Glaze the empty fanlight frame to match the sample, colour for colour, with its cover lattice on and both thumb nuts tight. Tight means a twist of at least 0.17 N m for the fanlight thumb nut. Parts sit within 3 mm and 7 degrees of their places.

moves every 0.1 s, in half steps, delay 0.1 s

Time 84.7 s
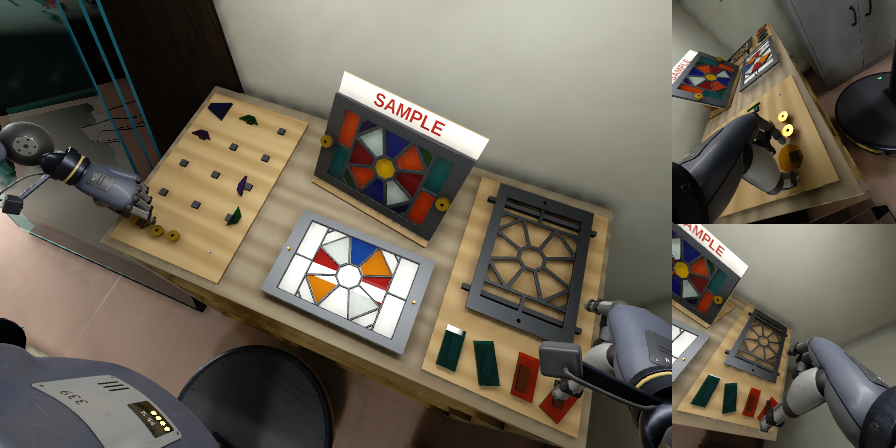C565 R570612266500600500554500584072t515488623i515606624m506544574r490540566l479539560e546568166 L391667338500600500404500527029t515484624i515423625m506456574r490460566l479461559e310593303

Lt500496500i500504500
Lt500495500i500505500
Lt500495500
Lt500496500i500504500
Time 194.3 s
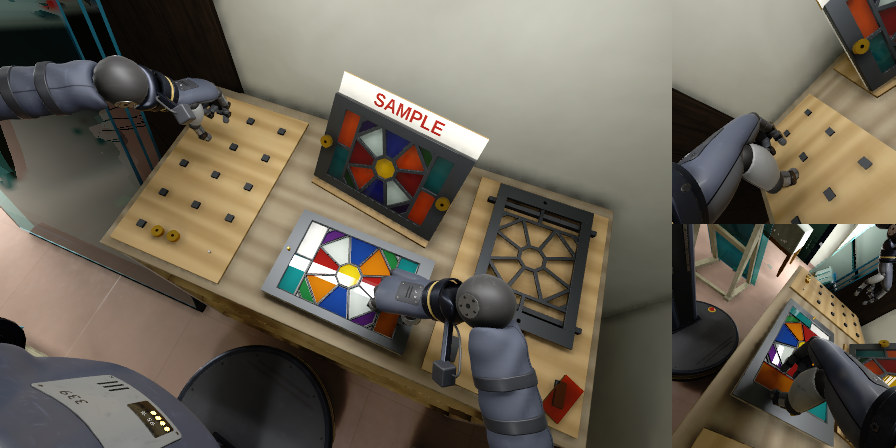C565 R521665286500600497409501541017t515524624i515569626m506543571r490541564l478540558e553630204 L433647381500600500443500418025t515481624i515425626m506457574r490460566l479461559e341591340

R536472481500506500500t500501500m500500502
R567480464500512500500m500501502r500499501l501499501
R594490450500516500500r500499501
R609496443502520499500
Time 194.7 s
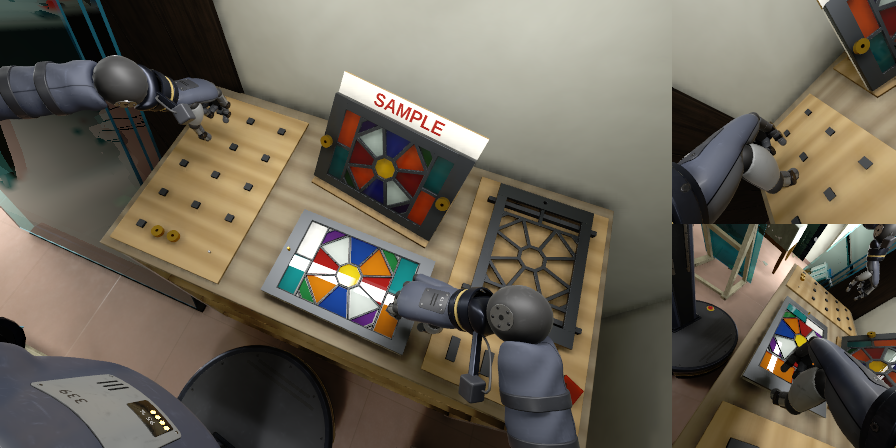C565 R531660281500600497412501547017t515525624i515569625m507543574r490541565l478539559e554625199 L433647381500600500443500418025t515481624i515425626m506457574r490460566l479461559e341591340

R614498442502520499500
R614498442502520499500
R614498442502520499500
R616500441502520499500e498464463
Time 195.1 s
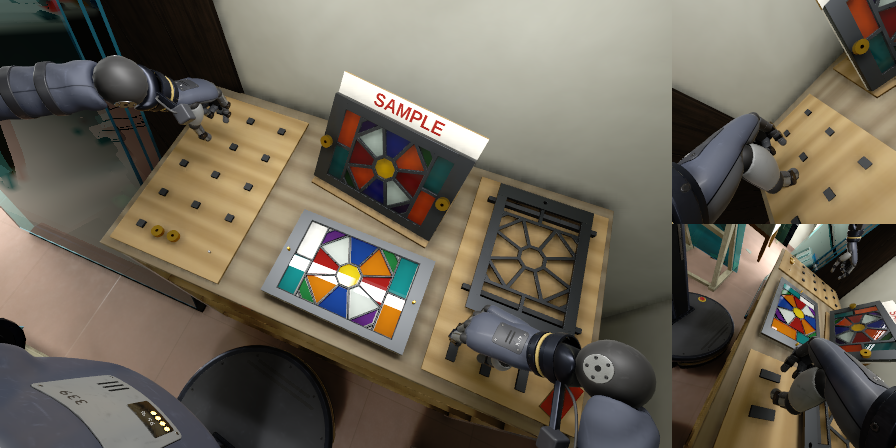C565 R556659269500600499420500560017t515525624i515569625m507544574r490540566l479539560e555616184 L433647381500600500443500418025t515481624i515425626m506457574r490460566l479461559e341591340

R612502442499520498500e500470477
R607502446499520498500e501480489
R596504451500516500500
R579506458500514500500
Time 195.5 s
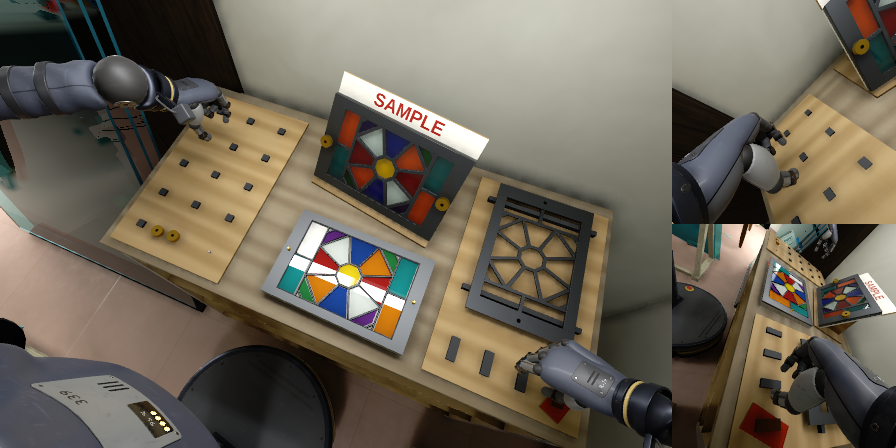C565 R580660257500600500430500571017t515525624i515569625m507544574r490540566l479539560e555610179 L433646381500600500443500418025t515481624i515425626m506457574r490460566l479461559e341591340

R558512471499510498500
R533520484499506498500
R513518494
R504510499
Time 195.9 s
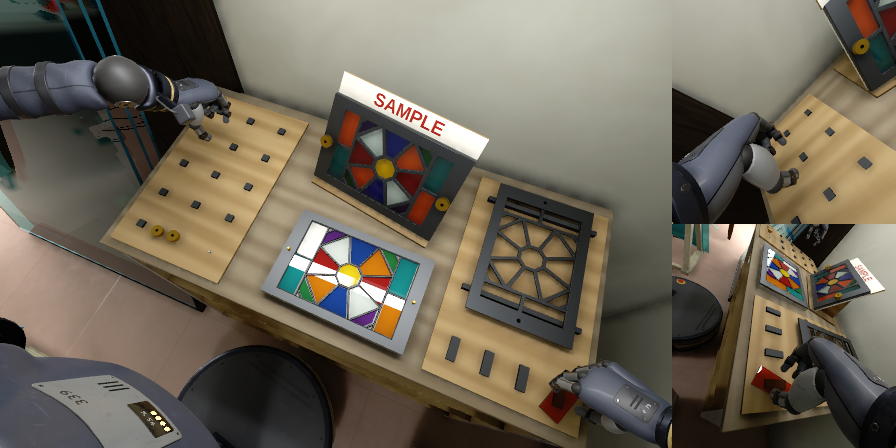C565 R591663251499600500434500575017t515525624i515569625m507544574r490540566l479539560e555611180 L433646381500600500443500418025t515481624i515425626m506457574r490460566l479461559e341591340

hold
hold
hold
R498506501t500495500i500505500
R498514501
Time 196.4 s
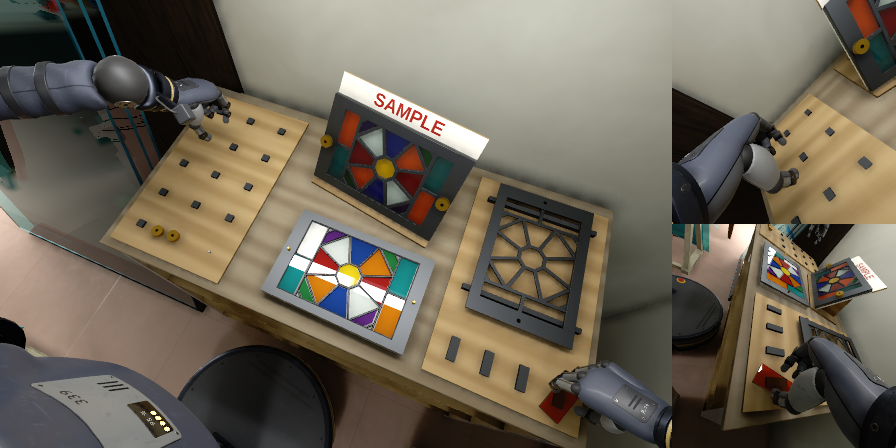C565 R591664251500600500434500575017t515525624i515569625m507544574r490540566l479539560e555612181 L433647381500600500443500418025t515481624i515425626m506457574r490460566l479461559e341591340

R498516501
R500512500
R500506500
R500502500
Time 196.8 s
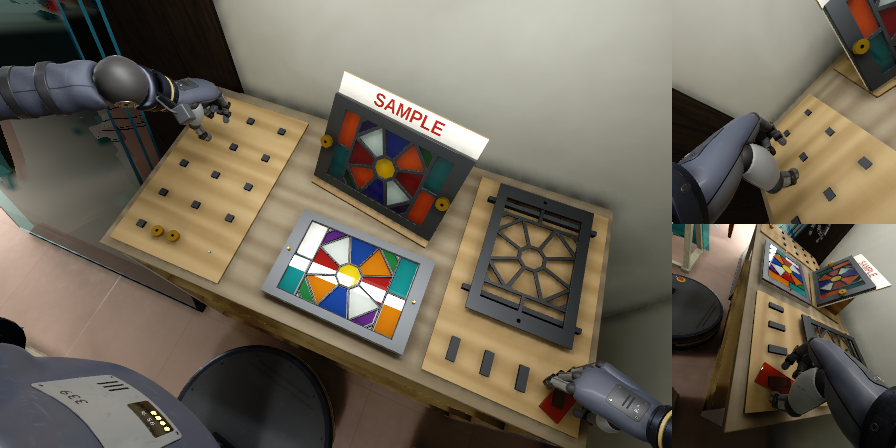C565 R591666251500600500434500575024t515520624i515574625m507544574r490540566l479539560e555613181 L433647381500600500443500418025t515481624i515425626m506457574r490460566l479461559e341591340

hold
hold
Rt500505500i500497500
Rt500506500
Ri500496500
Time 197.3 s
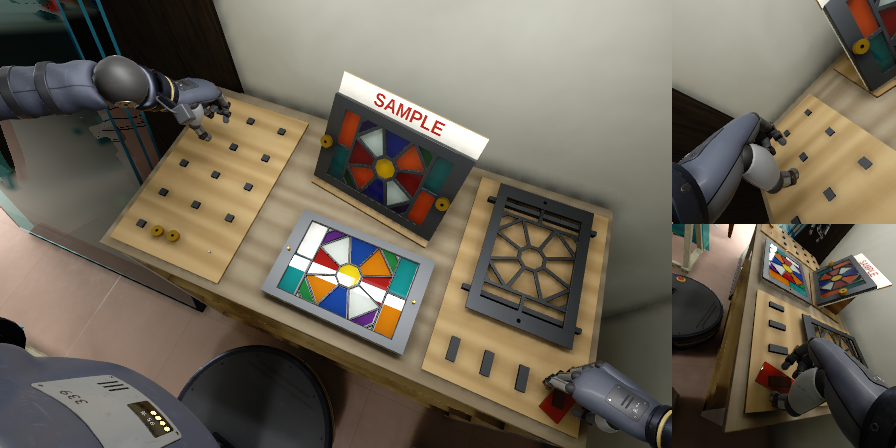C565 R591667251500600500434500575021t515522624i515573625m507544574r490540566l479539560e555613181 L433647381500600500443500418025t515481624i515425626m506457574r490460566l479461559e341591340

Rt500504500i500497500
Rt500504500i500497500
Rt500504500i500497500
Rt500499500i500497500
Rt500502499i500499500
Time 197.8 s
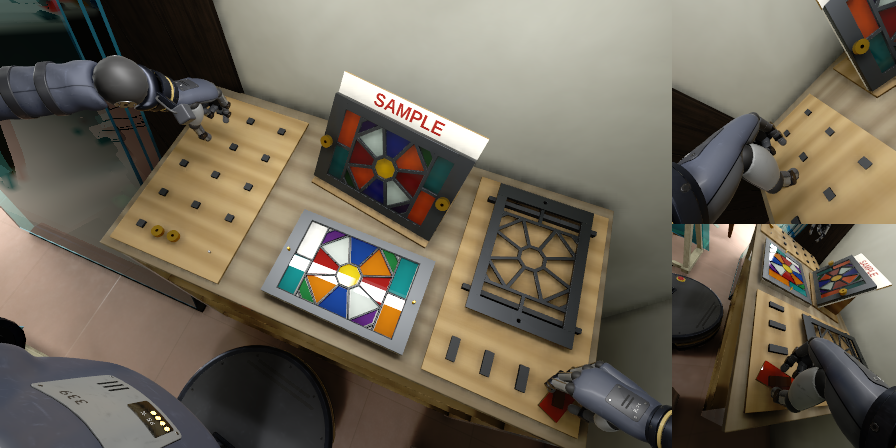C565 R591667251500600500434500575015t515526625i515569625m507544574r490540566l479539560e555613181 L433646381500600500443500418025t515481624i515425626m506457574r490460566l479461559e341591340

Rt501507498i501495499m500500498r500500499l500500499
Rm500500497r500500497l500500497
Rt500506499i500495499m500500497
R500500500t500505499i500495499m500500497r500500497l501500497
Rt500506499i500495499m500500497r500500497l501501498
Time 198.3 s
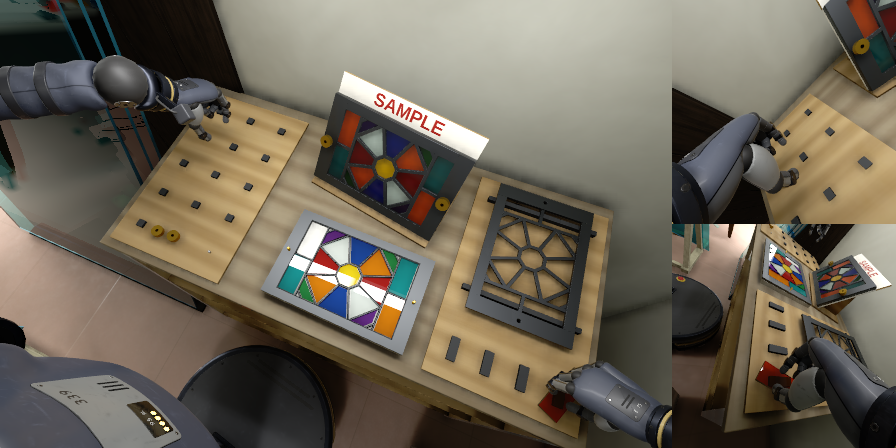C565 R591666251500600500434500575008t515532623i516565624m507544571r490540563l479539557e555613181 L433646381500600500443500418025t515481624i515425626m506457574r490460566l479461559e341591340

R500498500t501507498i501494498m500500497l501501498
Rt501508498i501493498m500500497r500500497l500500498
R500496500t501509498i501492498m500500497l500500498
R500494500m500500497r500501497l500500498
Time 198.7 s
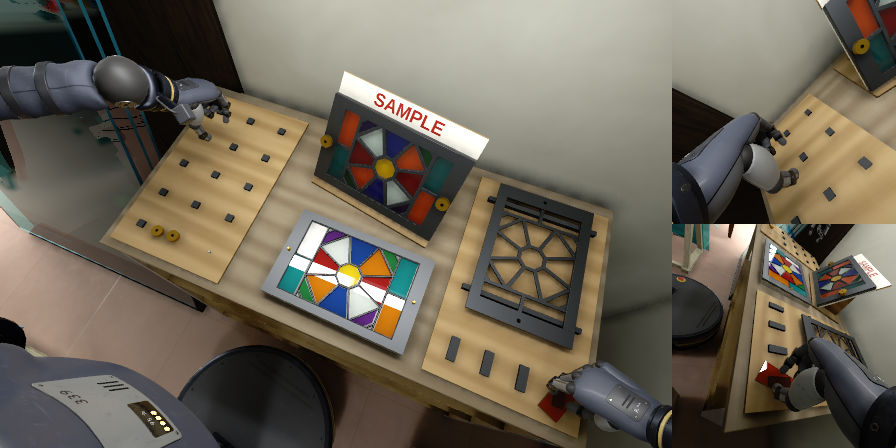C565 R591666251500600500434500575008t515532624i516565624m507544567r490540560l479540554e555613181 L433647381500600500443500418025t515481624i515425626m506457574r490460566l479461559e341591340

R500488500m500500497l500501498
R500482500
R500476500m500501498r499501499l500501499
R500474500
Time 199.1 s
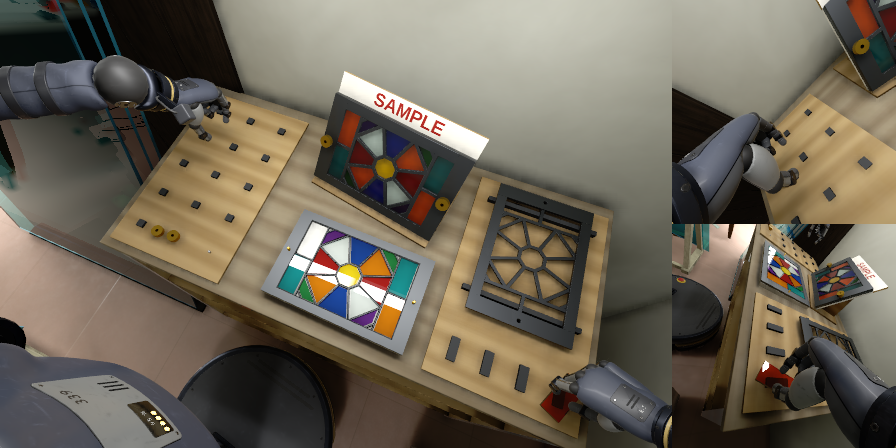C565 R591663252500600500434500575007t516532624i516565625m507544564r490541558l479541552e555612181 L433647381500600500443500418025t515481624i515425626m506457574r490460566l479461559e341591340

R500482500
Rr500501499l500501499
hold
hold
R488490508
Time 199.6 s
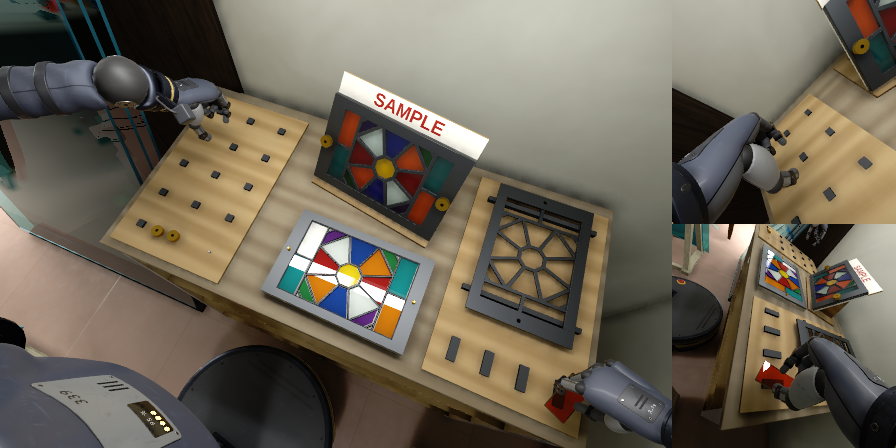C565 R591660252500600500434500575008t516532624i516565625m507545563r490542556l478542551e555611181 L433647381500600500443500418025t515481624i515425626m506457574r490460566l479461559e341591340

R471478521500498500500
R441480540500494500500
R415488558500490500500
R398494571500488500500
